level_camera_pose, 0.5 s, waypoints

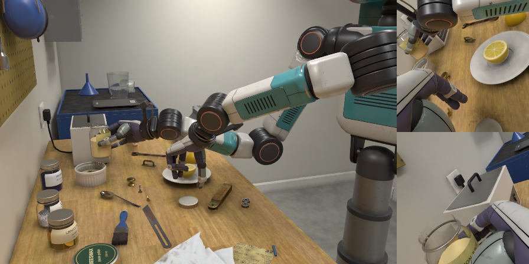R -293 328 1015, -85 36 -39, -41 0 91, 53, tips 18 11 124, 19 79 123, 3 78 123, -13 77 119, -28 67 108. L -23 370 831, 0 100 0, 71 0 -71, 66, tips 15 -7 122, 24 -88 123, 7 -88 123, -9 -31 78, -18 -32 71. Camera 445, 0 28 96, 100 -1 0
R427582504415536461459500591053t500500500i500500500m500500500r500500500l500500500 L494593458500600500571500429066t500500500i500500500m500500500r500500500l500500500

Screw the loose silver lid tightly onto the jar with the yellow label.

R427582504415536461459500591038t503554476i500465492m502479494r500495499l501498500 L494599458500600500571500429066l501500500
